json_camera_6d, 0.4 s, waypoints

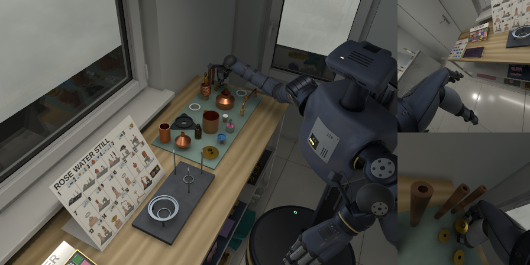R 124 -281 1901, -1 75 66, -21 -65 73, 21, tips 15 21 124, 15 71 125, 6 44 71, -10 40 63, -21 39 57. L 269 302 818, -1 75 67, 94 -21 26, 96, tips 15 12 123, 21 -106 124, 4 -106 125, -13 -107 122, -28 -104 102. Base. Camera 1077, 2 -75 -66
{"right": {"position": [0.124, -0.281, 1.901], "rotation": [-0.979, 0.127, -0.161, -0.205, -0.651, 0.731], "gripper": 0.021, "thumb": [0.015, 0.021, 0.124], "index": [0.015, 0.071, 0.125], "middle": [0.006, 0.044, 0.071], "ring": [-0.010, 0.040, 0.063], "little": [-0.021, 0.039, 0.057]}, "left": {"position": [0.269, 0.302, 0.818], "rotation": [-0.334, -0.632, 0.699, 0.943, -0.213, 0.257], "gripper": 0.096, "thumb": [0.015, 0.012, 0.123], "index": [0.021, -0.106, 0.124], "middle": [0.004, -0.106, 0.125], "ring": [-0.013, -0.107, 0.122], "little": [-0.028, -0.104, 0.102]}, "base": [0.000, 0.000, 0.000]}

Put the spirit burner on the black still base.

{"right": {"position": [0.124, -0.300, 1.883], "rotation": [-0.979, 0.127, -0.162, -0.205, -0.651, 0.731], "gripper": 0.006, "thumb": [0.016, 0.035, 0.121], "index": [0.016, 0.059, 0.122], "middle": [0.006, 0.044, 0.066], "ring": [-0.010, 0.040, 0.059], "little": [-0.021, 0.040, 0.053]}, "left": {"position": [0.269, 0.303, 0.818], "rotation": [-0.334, -0.632, 0.699, 0.943, -0.213, 0.257], "gripper": 0.096, "thumb": [0.015, 0.012, 0.123], "index": [0.021, -0.106, 0.124], "middle": [0.004, -0.106, 0.125], "ring": [-0.013, -0.107, 0.122], "little": [-0.028, -0.104, 0.102]}, "base": [0.000, 0.000, 0.000]}
